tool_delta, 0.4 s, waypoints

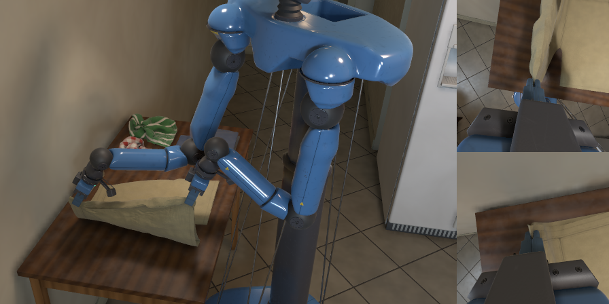R -501 1103 1380, -49 87 8, 17 0 98, 5. L -96 1001 1271, -37 93 6, 17 0 99, 3. Base. Camera 2041, 1 54 84, 100 -3 0

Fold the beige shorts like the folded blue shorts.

R506513489500501500499 L510518474500504500501 B500500500
